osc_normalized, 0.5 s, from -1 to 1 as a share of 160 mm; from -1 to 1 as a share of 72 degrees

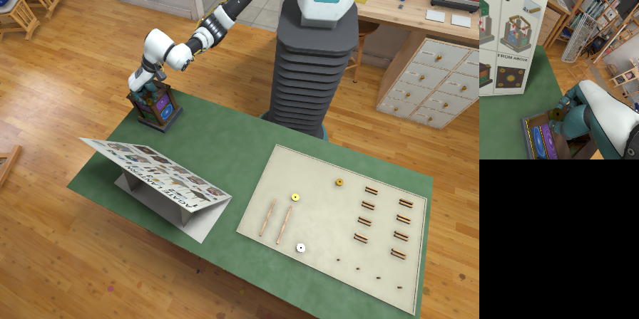R 477 -585 170, -1 -2 -100, 49 -87 1, 11, tips 16 28 125, 15 63 125, 7 45 74, -10 41 66, -21 40 60. Base. Camera 996 -111 823, -45 -13 -88, -20 98 -4

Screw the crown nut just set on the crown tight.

[0.000, 0.000, 0.000, 0.000, 0.000, 0.000, 0.81, -0.104, 0.030, 0.000, 0.101, -0.024, 0.000, 0.000, 0.000, 0.000, 0.000, 0.000, 0.000, 0.000, 0.000, 0.000, 0.000, 0.000, 0.000]
